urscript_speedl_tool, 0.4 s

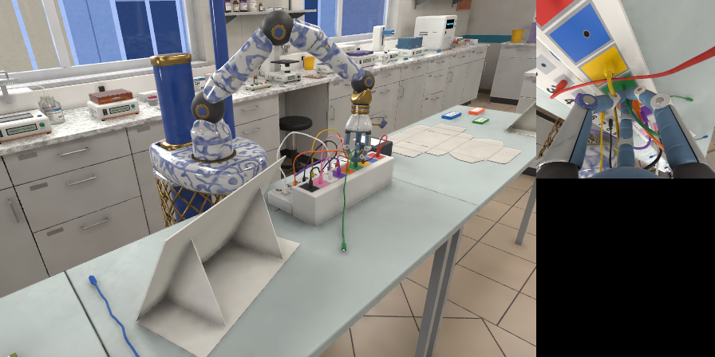R 282 453 1108, -7 98 -18, -30 -20 -93, 1, tips 0 -7 144, 9 2 146, -7 6 147. Base. Camera 593, -2 42 91, 100 4 0

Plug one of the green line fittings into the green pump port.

speedl(in_tool([0.001, 0.002, -0.019, 0.00, 0.00, 0.00]), a=5)
rq_move(255)
set_thumb([0.000, -0.014, 0.007])
set_index([0.018, 0.010, 0.015])
set_middle([-0.019, 0.012, 0.017])
set_base([0.000, 0.000, 0.000])
